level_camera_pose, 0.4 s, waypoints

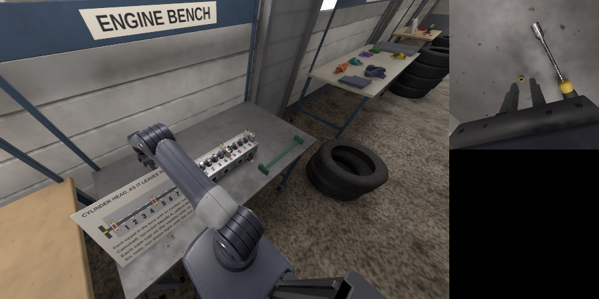R -428 737 528, 0 100 0, 41 0 -91, 24. Base. Head -40 48. Camera 778, 0 74 67, 100 0 0
R393684382500600500541500409024 B500500500 E500500

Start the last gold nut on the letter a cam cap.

R394691384500600499534499406024 E501500
